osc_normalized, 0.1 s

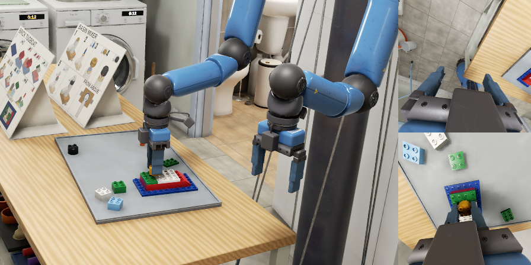R 486 -181 72, 0 0 -100, -40 -92 0, 30. L 495 229 207, 0 0 -100, 0 -100 0, 94. Base. Camera 1514 974 808, -67 -65 -38, -71 70 7

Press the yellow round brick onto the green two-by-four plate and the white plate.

[0.000, 0.000, 0.000, 0.000, 0.000, 0.000, 0.58, 0.000, 0.000, 0.000, 0.000, 0.000, 0.000, -1.00, 0.000, 0.000, 0.000]
